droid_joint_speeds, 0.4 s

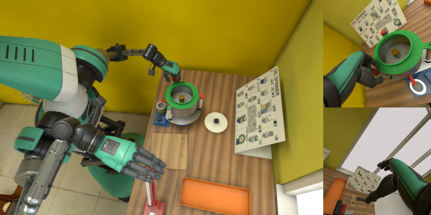R joints 133 63 -80 123 -113 93 -116, 453 -219 571, 49 -9 -87, 85 -15 50, 96, tips 15 -12 123, 21 106 124, 4 106 125, -13 107 122, -28 104 102. L joints 5 53 13 135 45 -94 33, 415 322 231, -1 1 -100, -99 -11 1, 16, tips 15 -25 124, 15 -71 125, 6 -43 74, -10 -40 66, -21 -39 59. Torso joints 287. Base. Camera 574 -343 1129, -18 47 -86, 97 22 -8

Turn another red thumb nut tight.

[0.00, -0.01, -0.01, -0.01, -0.01, 0.00, 0.00, 0.00, 0.000, 0.000, 0.000, 0.000, 0.000, 0.000, 0.000, 0.000, 0.000, 0.000, 0.000, 0.000, 0.000, 0.000, 0.000, -0.02, 0.03, 0.13, -0.24, 0.09, 0.12, -0.22, 0.84, 0.000, 0.000, 0.000, -0.001, -0.003, 0.000, 0.000, 0.000, 0.000, 0.000, 0.000, 0.000, 0.000, 0.000, 0.000, 0.000, 0.000, 0.000, 0.000]
